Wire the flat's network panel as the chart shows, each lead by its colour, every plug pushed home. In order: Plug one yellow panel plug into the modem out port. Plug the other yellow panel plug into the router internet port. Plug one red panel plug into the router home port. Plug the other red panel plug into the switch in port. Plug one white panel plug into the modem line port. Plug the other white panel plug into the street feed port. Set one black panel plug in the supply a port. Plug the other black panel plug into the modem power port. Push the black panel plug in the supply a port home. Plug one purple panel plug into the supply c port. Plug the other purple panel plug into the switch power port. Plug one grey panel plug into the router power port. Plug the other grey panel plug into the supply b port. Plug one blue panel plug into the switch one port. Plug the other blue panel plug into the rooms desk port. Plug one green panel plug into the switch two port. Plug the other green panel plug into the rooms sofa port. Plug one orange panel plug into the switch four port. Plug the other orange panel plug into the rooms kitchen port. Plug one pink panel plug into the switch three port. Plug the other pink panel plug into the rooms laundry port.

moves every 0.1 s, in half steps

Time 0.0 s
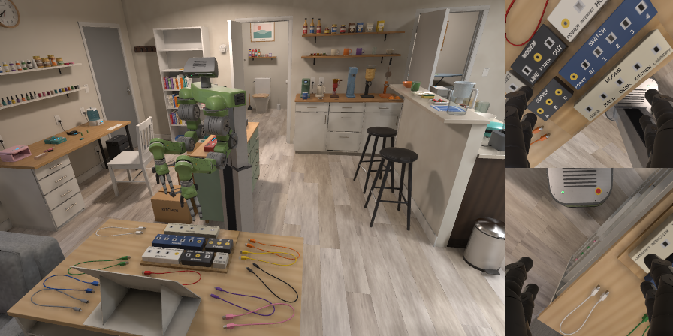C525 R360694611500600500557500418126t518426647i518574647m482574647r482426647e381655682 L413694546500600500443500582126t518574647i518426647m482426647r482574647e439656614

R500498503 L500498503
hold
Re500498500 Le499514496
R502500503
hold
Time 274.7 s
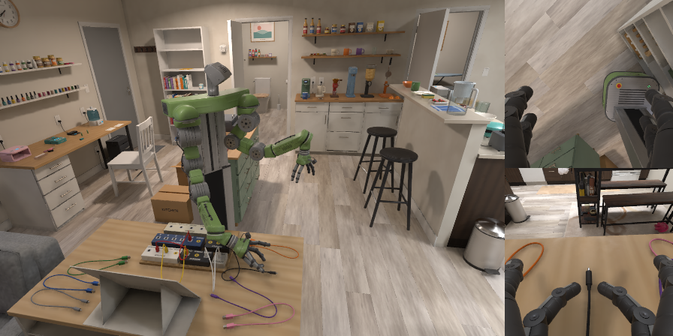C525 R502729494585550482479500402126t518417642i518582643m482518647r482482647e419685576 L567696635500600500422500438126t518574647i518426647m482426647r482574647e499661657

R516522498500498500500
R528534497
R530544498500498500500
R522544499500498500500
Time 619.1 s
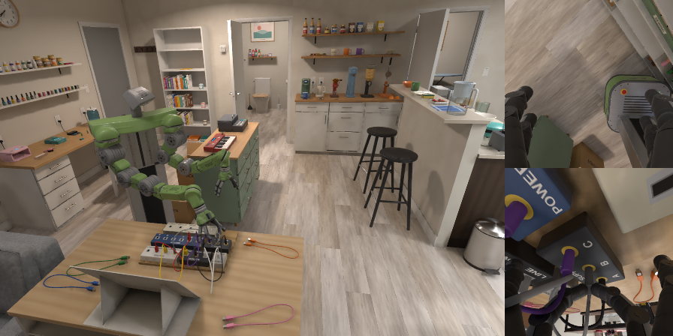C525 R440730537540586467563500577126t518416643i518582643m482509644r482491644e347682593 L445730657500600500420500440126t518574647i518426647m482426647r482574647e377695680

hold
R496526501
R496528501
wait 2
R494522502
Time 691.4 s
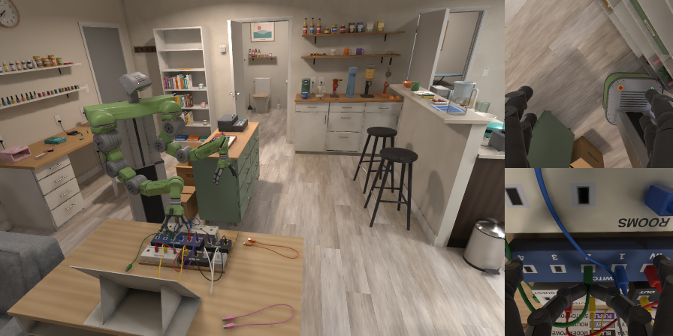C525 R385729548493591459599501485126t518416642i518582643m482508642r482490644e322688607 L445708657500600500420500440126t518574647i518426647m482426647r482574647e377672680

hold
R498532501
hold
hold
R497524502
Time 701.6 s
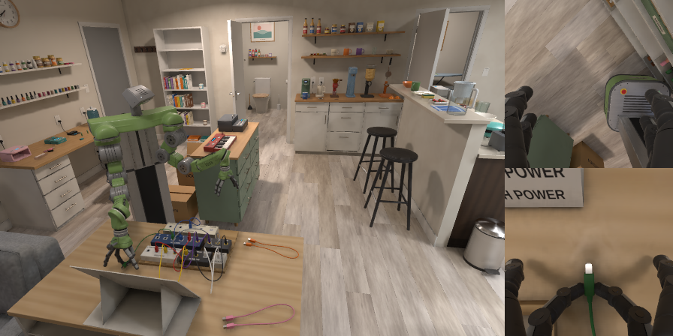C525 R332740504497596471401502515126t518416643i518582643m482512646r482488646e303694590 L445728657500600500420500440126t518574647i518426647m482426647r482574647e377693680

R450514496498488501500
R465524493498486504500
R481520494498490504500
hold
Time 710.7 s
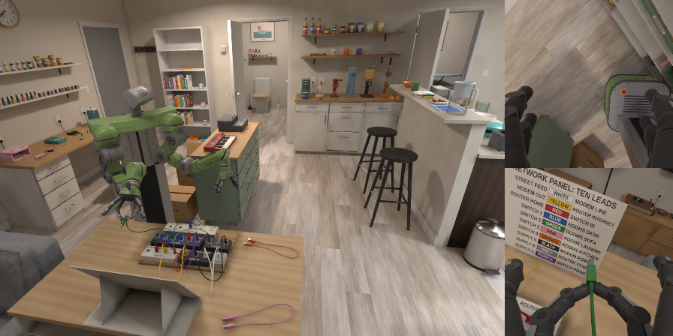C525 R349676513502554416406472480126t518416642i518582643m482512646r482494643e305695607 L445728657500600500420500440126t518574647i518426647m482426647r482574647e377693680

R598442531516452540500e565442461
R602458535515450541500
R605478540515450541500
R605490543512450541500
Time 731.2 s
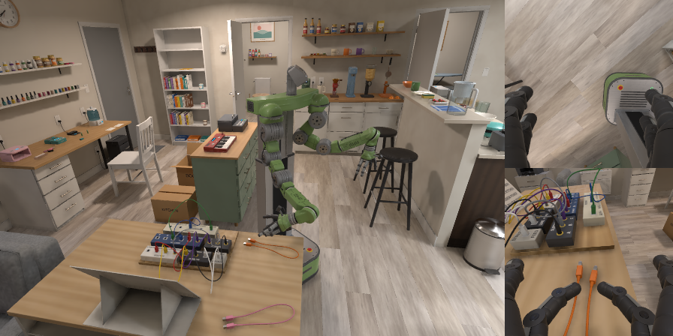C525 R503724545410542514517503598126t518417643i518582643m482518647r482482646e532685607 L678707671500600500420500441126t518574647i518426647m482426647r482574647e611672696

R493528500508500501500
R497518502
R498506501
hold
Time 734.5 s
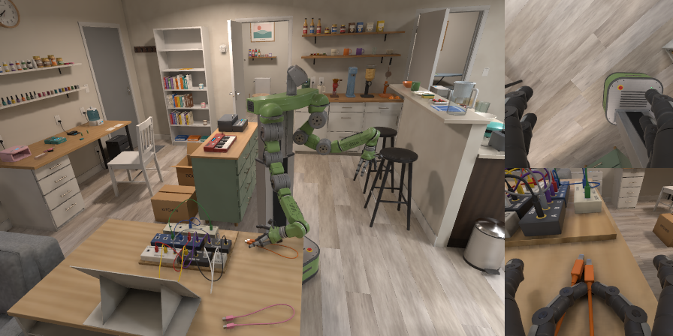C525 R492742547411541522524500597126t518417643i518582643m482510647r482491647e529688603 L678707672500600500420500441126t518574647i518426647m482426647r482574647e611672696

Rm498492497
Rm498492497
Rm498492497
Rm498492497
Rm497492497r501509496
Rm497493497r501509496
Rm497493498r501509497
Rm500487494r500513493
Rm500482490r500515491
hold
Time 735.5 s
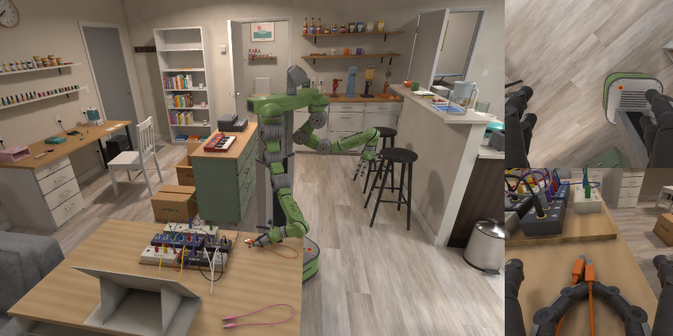C525 R492742547411541522524500597126t518416643i518582643m482510647r482492646e529688602 L678707672500600500420500441126t518574647i518426647m482426647r482574647e611672696

hold
hold
Rm500484492
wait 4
R502484499
R507464493
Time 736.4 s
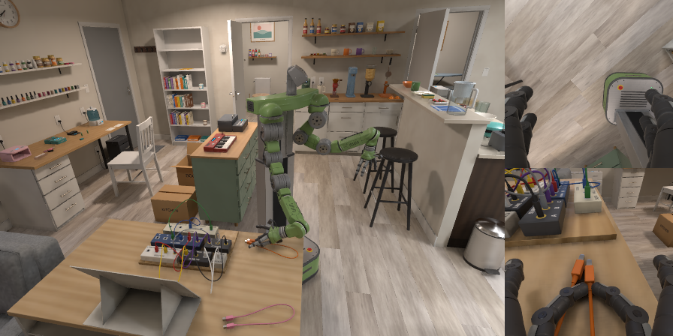C525 R492741547411541522524500597126t518416643i518582643m482510646r482492646e529688603 L678707672500600500420500441126t518574647i518426647m482426647r482574647e611672696

R518442480
R523430471496504501500e511478477
R528432470477512499500
R525444477456522497500
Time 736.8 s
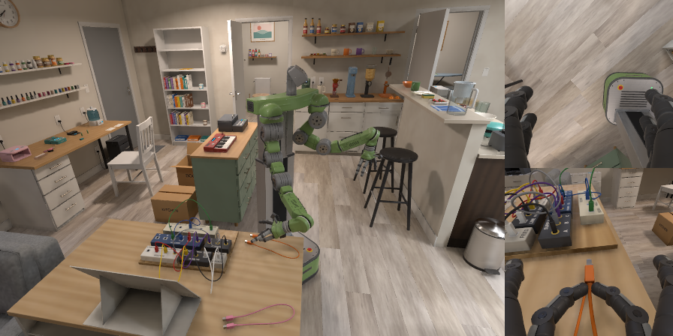C525 R497729541412543522527506596126t518416643i518582643m482510646r482492646e531684600 L678707672500600500420500441126t518574647i518426647m482426647r482574647e611672696

R521456485442528495500
R516464488439528494500
R516470491439528494500
R517470490439528494500
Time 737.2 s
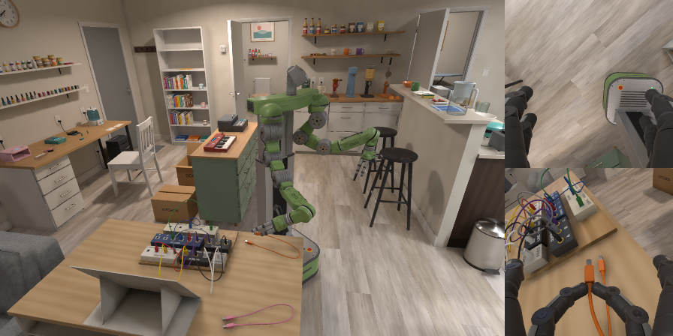C525 R501721538418555518545542579126t518416643i518582643m482510646r482492646e531680601 L678707672500600500420500441126t518574647i518426647m482426647r482574647e611672696

R516470488438528493500
R518470487438526493500
R520470486439526490500
R520470486437524488500
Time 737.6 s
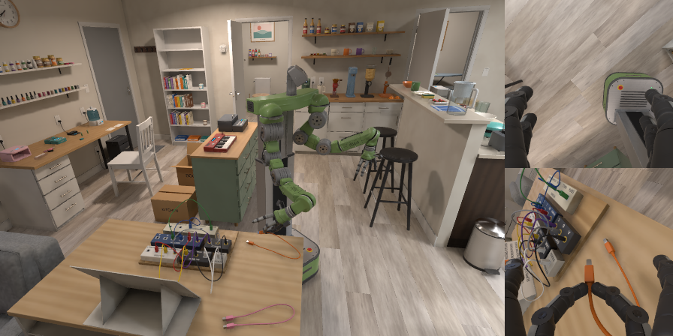C525 R505715535424565506561566544126t518416643i518582643m482510646r482492646e530679605 L678707671500600500420500441126t518574647i518426647m482426647r482574647e611672696

R517470483439522487500
R519470482439522487500
R522466479438522483500
R522466479437520481500e496516525 Le502498499
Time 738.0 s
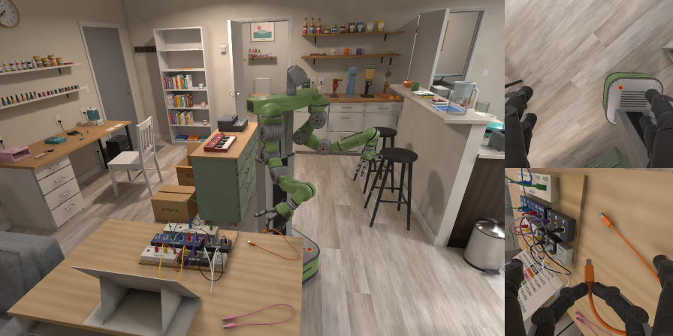C525 R510709530431571487572570503126t518416643i518582643m482510646r482492646e529680610 L678707672500600500420500441126t518574647i518426647m482426647r482574647e611672696

R521464478439518480500
R520464476440518479500
R520460473440516474500
R520458473440514471500
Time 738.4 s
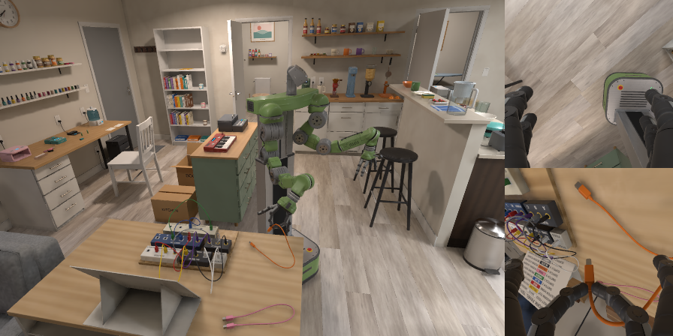C525 R515702524440572464580550466126t518416643i518582643m482510646r482492646e528683615 L678707671500600500419500441126t518574647i518426647m482426647r482574647e611672696

R520456473442514470500
R519452472442512468500
R521448470444510464500
R521446470445508461500
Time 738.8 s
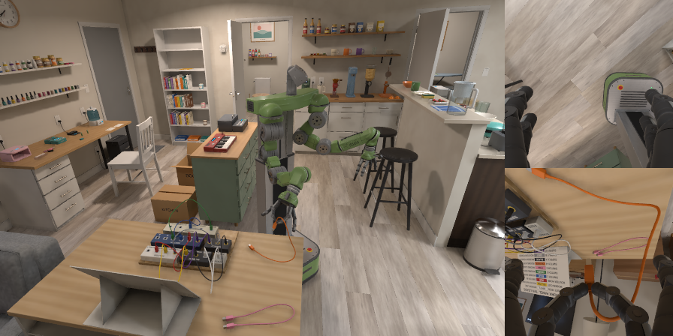C525 R520692518452565441583512445126t518416643i518582643m482510646r482492646e527685620 L678707672500600500420500441126t518574647i518426647m482426647r482574647e611672696

R518442470448506458500
R516438471450502454500
R516432471454500449500
R516430474459500446500
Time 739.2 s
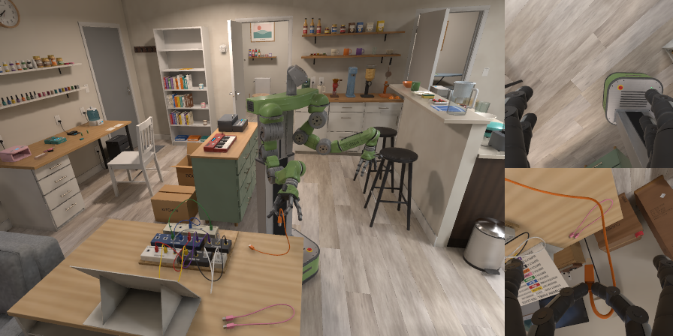C525 R524679511470554421577466447126t518416643i518582643m482510646r482492646e525686623 L678707672500600500420500441126t518574647i518426647m482426647r482574647e611672696

R514426475462498444500
R511422477466494443500
R508420480474492440500
R504416482479492436500
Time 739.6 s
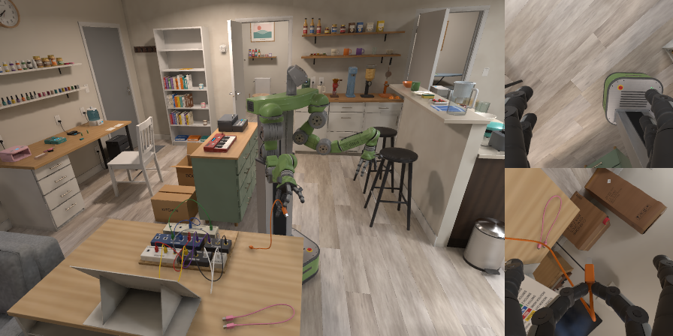C525 R528664505492543410555427461126t518416643i518582643m482510646r482492646e522685621 L678707672500600500420500441126t518574647i518426647m482426647r482574647e611672696

R500414483485492434500
R498414487489490434500
R495414489497488434500
R491414491502488434500
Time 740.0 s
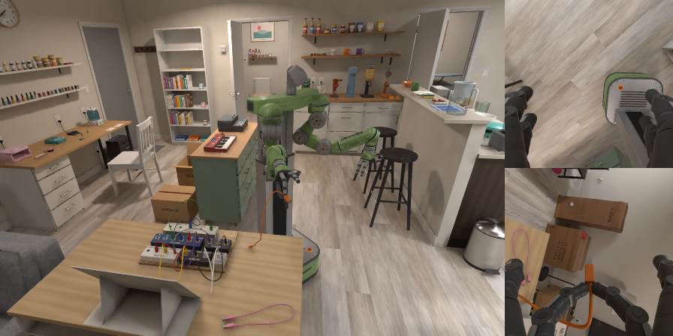C525 R528646502516534407517407469126t518416643i518582643m482510646r482492646e519678615 L678707671500600500420500441126t518574647i518426647m482426647r482574647e611672696

R488414494507488434500
R487416495511488436500
R483416497516488437500
R482416498519490437500e463442458
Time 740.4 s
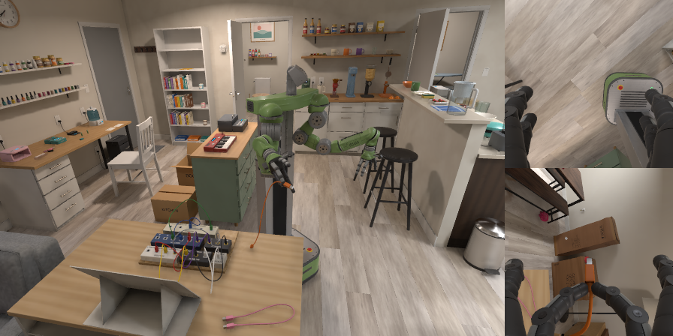C525 R526629500538529412477411461126t518416643i518582643m482510646r482492646e512667606 L678707671500600500420500441126t518574647i518426647m482426647r482574647e611672696

R478418501522490438500e458450451
R477420502525490438500e457448454 Le500502500
R474422501529488440500
R474422501531490441500
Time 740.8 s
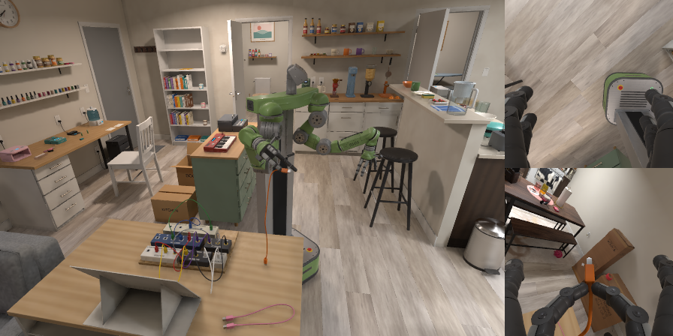C525 R522612500556524420446437444126t518416643i518582643m482510646r482492646e504655598 L678707671500600500420500441126t518574647i518426647m482426647r482574647e611672696

R472426503532490442500
R472426505535490443500
R470428507538490446500
R469426508536490450500
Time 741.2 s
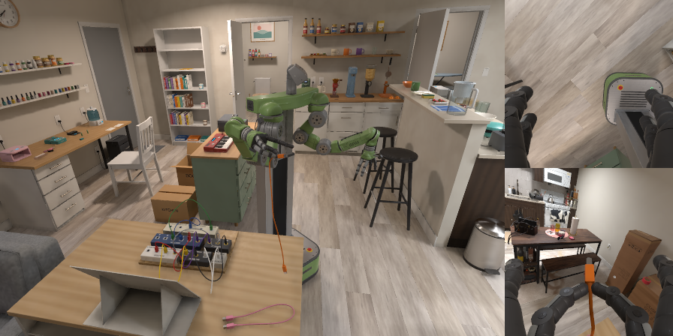C525 R517597500570518431434479428126t518416643i518582643m482510646r482492646e496641593 L678707671500600500420500441126t518574647i518426647m482426647r482574647e611672696

R465412513526494464500
R462396520513496481500
R460382526
R459380532
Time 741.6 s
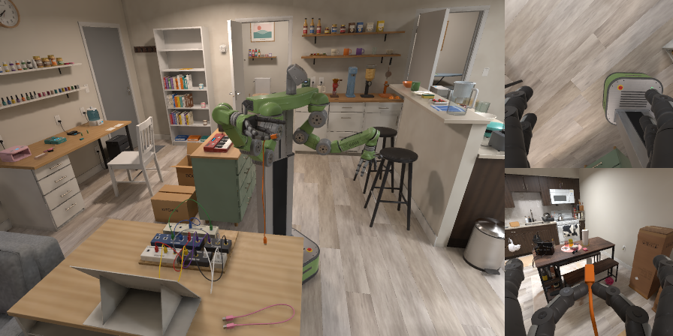C525 R509577503575514436435500424126t518416643i518582643m482510646r482492646e489624590 L678707671500600500420500441126t518574647i518426647m482426647r482574647e611672696

R457378536500502500500
R458380535
R463388531
R468398528
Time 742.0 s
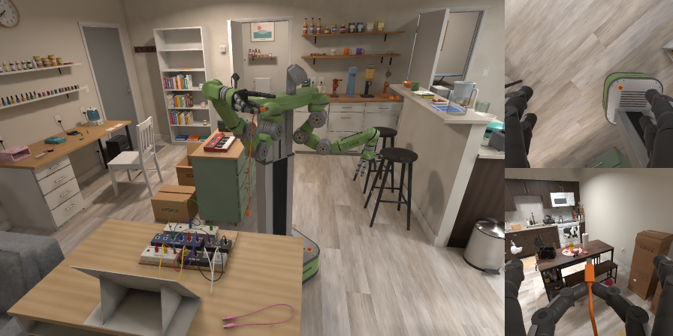C525 R500554509575515436435501424126t518416643i518582643m482510646r482492646e482602591 L678707671500600500420500441126t518574647i518426647m482426647r482574647e611672696

R476412522
R486426518
R494444512
R499460508
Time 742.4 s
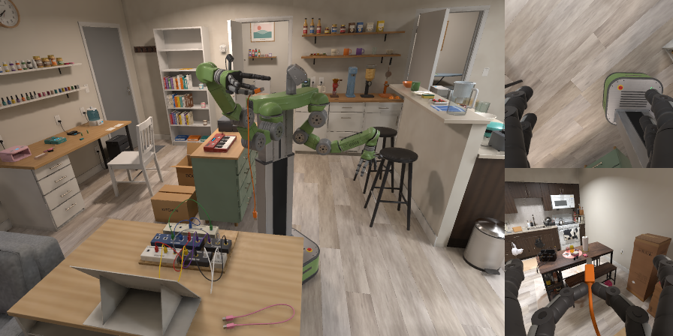C525 R496539512575515436435501424126t518416643i518582643m482510646r482492646e481587592 L678707671500600500420500441126t518574647i518426647m482426647r482574647e611672696

R501478504
hold
hold
hold
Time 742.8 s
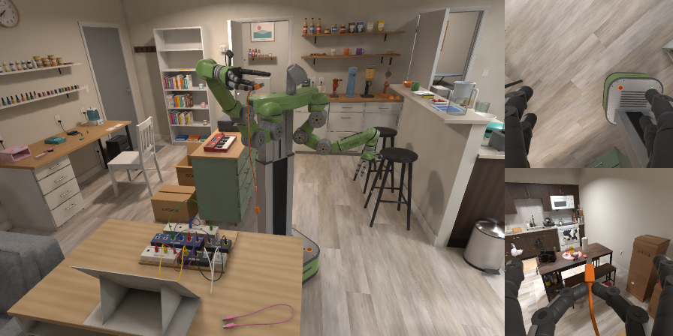C525 R496536512575514435435500424126t518416643i518582643m482510646r482492646e481585593 L678707671500600500420500441126t518574647i518426647m482426647r482574647e611672696

hold
hold
R500496507
R501496509
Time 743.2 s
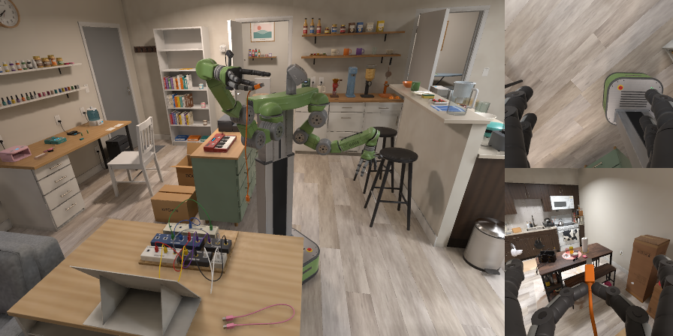C525 R496536512575514435434500424126t518416643i518582643m482510646r482492646e481585593 L678707671500600500420500441126t518574647i518426647m482426647r482574647e611672696

hold
hold
hold
hold
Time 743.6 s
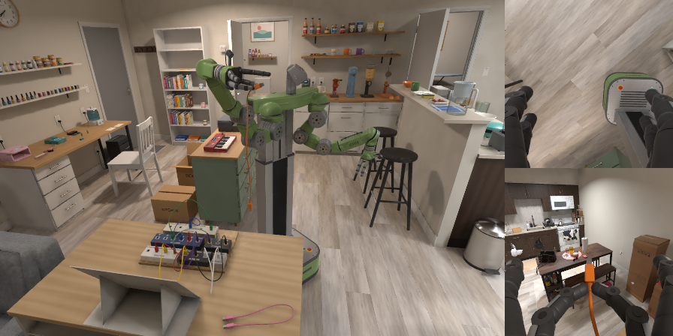C525 R496536512575514435434500424126t518416643i518582643m482510646r482492646e481585593 L678707671500600500420500441126t518574647i518426647m482426647r482574647e611672696

B499499500
B497496500
B494491500
B490487500
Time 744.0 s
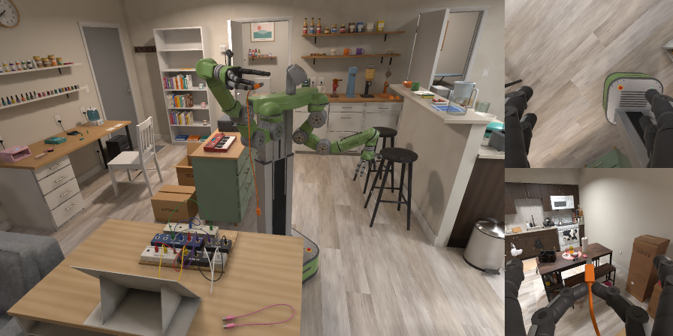C525 R496536512575514435435500424126t518416643i518582643m482510646r482492646e479585593 L677708671500600500420500441126t518574647i518426647m482426647r482574647e609672696

B487482500
B483477500
B480473500
B477469500
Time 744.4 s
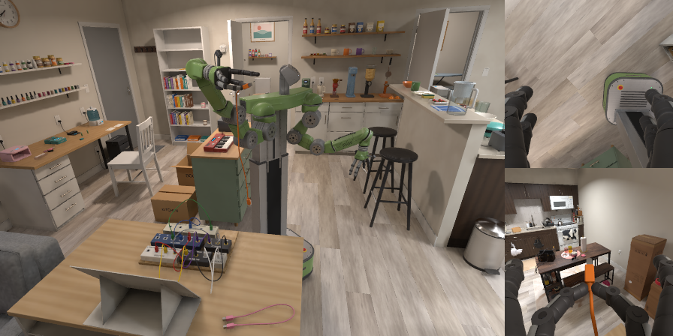C525 R484536512575514435434500424126t518416643i518582643m482510646r482492646e468585593 L665707672500600500420500441126t518574647i518426647m482426647r482574647e598672696

B474465500
B471461500
B469457500
B466454500
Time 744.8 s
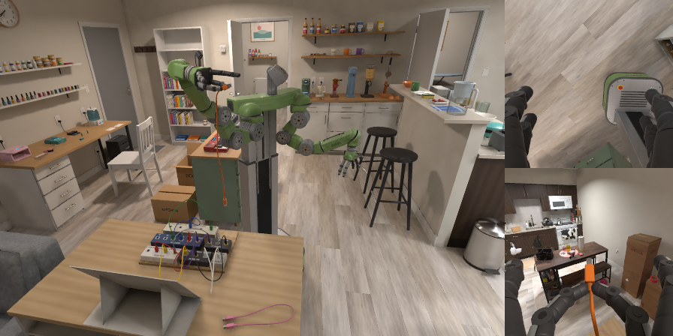C525 R465536512575514435434500424126t518416643i518582643m482510646r482492646e448585593 L646707671500600500420500441126t518574647i518426647m482426647r482574647e578672696

B464451500
B462448500
B460446500
B458444500
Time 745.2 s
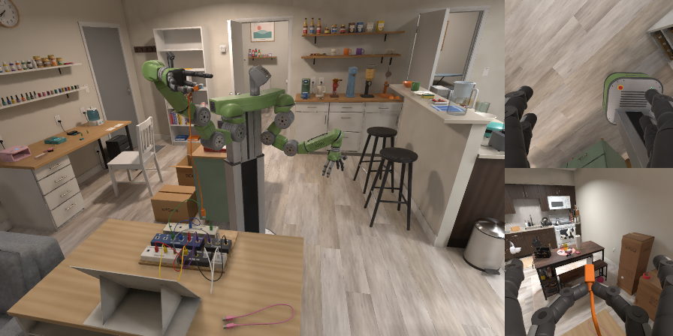C525 R438536512575514435434500424126t518416643i518582643m482510646r482492646e422585593 L620707671500600500420500441126t518574647i518426647m482426647r482574647e552672696

B457441500
B456439500
B454438500
B454438500
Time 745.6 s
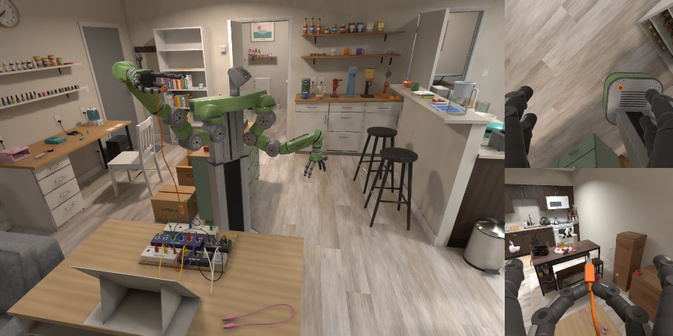C525 R408536512575514435434500424126t518416643i518582643m482510646r482492646e391585593 L589707671500600500420500441126t518574647i518426647m482426647r482574647e522672696

B454437501
B453436501
B453437500
B454437500
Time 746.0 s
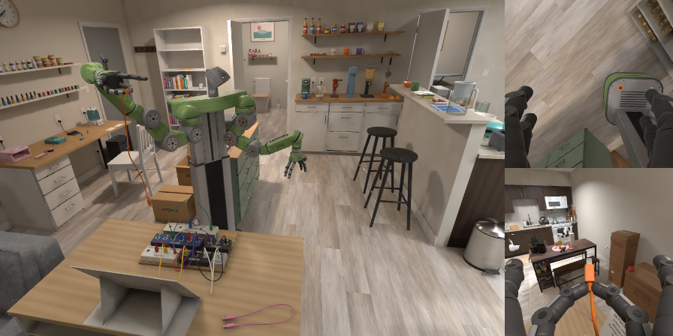C525 R375536512575514435435500424126t518416643i518582643m482510646r482492646e359585593 L557707671500600500420500441126t518574647i518426647m482426647r482574647e489672696

B455439500
B455439500
B456441500
B458442500
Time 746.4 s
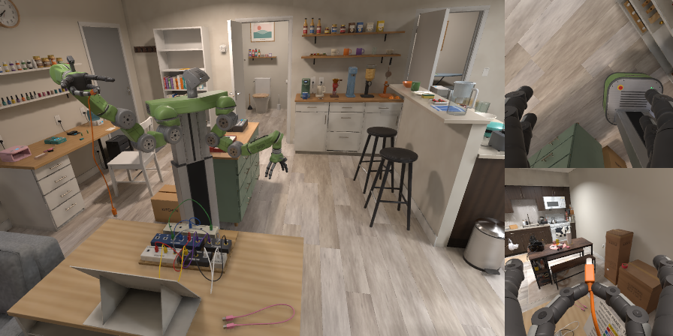C525 R344536512575514435435500424126t518416643i518582643m482510646r482492646e328585592 L525707671500600500420500441126t518574647i518426647m482426647r482574647e458672696

B459445500
B461447500
B463450500
B465453500
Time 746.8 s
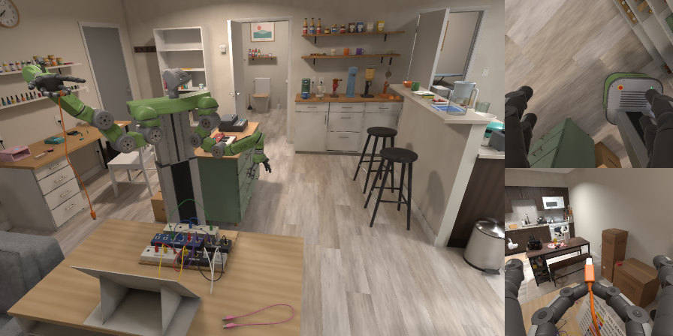C525 R316536512575514435435500424126t518416643i518582643m482510646r482492646e301585592 L498707671500600500420500441126t518574647i518426647m482426647r482574647e431672696

B468456500
B470460500
B473464500
B476468500
